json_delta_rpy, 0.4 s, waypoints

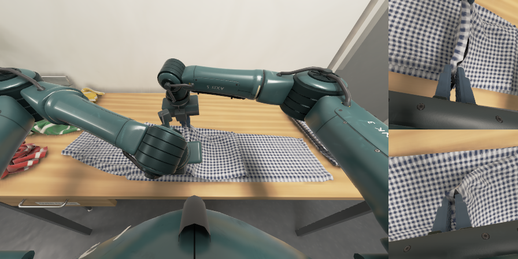R 499 32 949, 25 -10 -96, -1 -99 11, 8. L 354 30 947, 55 -9 -83, 0 -99 11, 9. Base. Head 0 43. Camera 112 0 1281, 73 0 -68, 0 -100 0

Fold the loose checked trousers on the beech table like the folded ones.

{"right": {"position": {"x": 3.7, "y": 24.8, "z": -26.1}, "rotation": {"roll": -3.2, "pitch": -0.4, "yaw": 0.0}, "grip": 0.04}, "left": {"position": {"x": 4.0, "y": 24.9, "z": -26.3}, "rotation": {"roll": -3.7, "pitch": 1.5, "yaw": 0.0}, "grip": 0.04}, "base": {"forward": 0.0, "left": -0.1, "turn_left": 0.0}}
